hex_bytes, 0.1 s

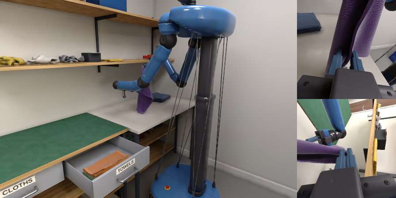R -28 124 1678, -78 38 -51, -32 -93 -20, 4. L -91 350 1655, 83 31 46, 49 0 -87, 22. Base. Camera 1383, 0 25 97, 100 -1 0

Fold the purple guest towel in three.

800800800800800800EDD800800800800800800DE6800800800
